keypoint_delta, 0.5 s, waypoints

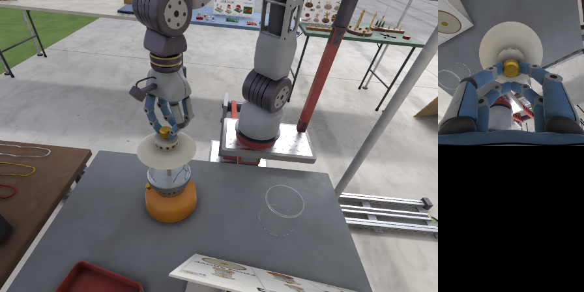R -87 350 457, 0 100 0, -84 0 54, 20, tips 19 -17 146, 18 19 146, -18 5 142, -18 -5 142. Base. Camera 623, 5 66 75, 100 -8 0

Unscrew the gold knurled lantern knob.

R480500500488500535512500465t500532483i500458475m500473482r500527482 B500500500
